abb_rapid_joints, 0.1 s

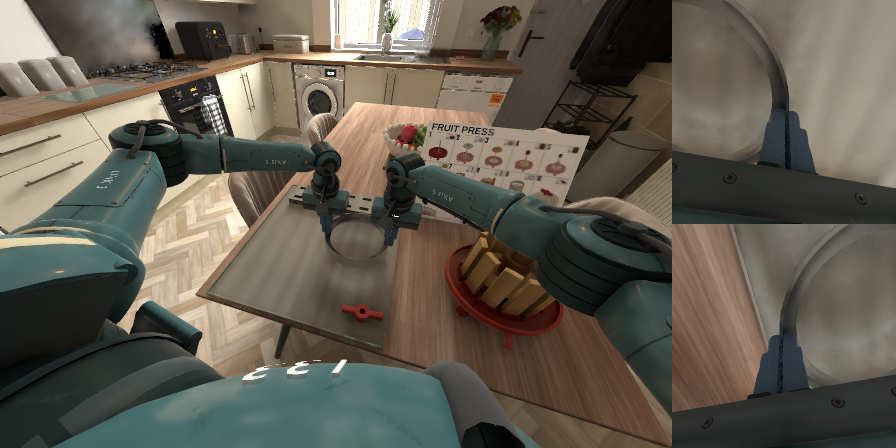R joints 84 -11 -97 44 -90 82 -134, 533 85 66, 0 0 -100, -17 98 0, 2. L joints 90 46 -103 89 -90 77 -128, 505 258 66, 0 0 -100, -17 99 0, 2. Torso joints 334. Base. Head 26 43. Camera 104 37 507, 66 32 -68, 43 -90 0
T_ROB_R: MoveAbsJ [84.4,-11.2,-97.2,44.3,-89.8,81.8,-134.1], vmax, fine, tool0;
T_ROB_R: g_MoveTo 1.8;
T_ROB_L: MoveAbsJ [89.7,46.5,-103.1,89.0,-89.8,76.9,-127.9], vmax, fine, tool0;
T_ROB_L: g_MoveTo 2.0;
Set_torso [334.1];
Set_base [0.0,0.0,0.0];
Set_head [25.7,43.0];

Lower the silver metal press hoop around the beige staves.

T_ROB_R: MoveAbsJ [88.7,-3.5,-95.5,54.6,-88.3,84.7,-132.0], vmax, fine, tool0;
T_ROB_R: g_MoveTo 0.4;
T_ROB_L: MoveAbsJ [93.9,43.3,-101.9,90.5,-86.9,80.8,-124.3], vmax, fine, tool0;
T_ROB_L: g_MoveTo 0.1;
Set_base [-0.1,-0.1,0.0];
Set_head [25.6,43.0];
